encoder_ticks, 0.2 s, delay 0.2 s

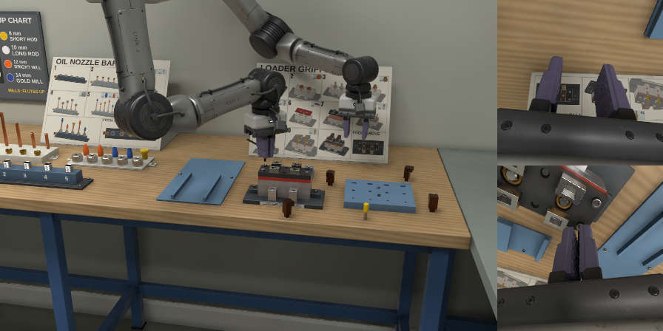R joints 3 8 -46 103 8 -99 98, 304 -27 117, 0 0 -100, -78 -63 0, 5. L joints 35 19 -51 72 38 -84 -61, 530 153 124, 0 -1 -100, -99 15 0, 38. Torso joints 603. Base. Camera 500 -1310 573, -17 92 -36, 98 18 0
2080,2140,1524,3223,2135,919,3167,5,2443,2262,1464,2864,2483,1091,1351,38,603,0,0,2048

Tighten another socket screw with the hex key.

2180,2233,1399,3258,2259,924,2847,0,2443,2263,1464,2864,2483,1092,1351,38,603,0,0,2048
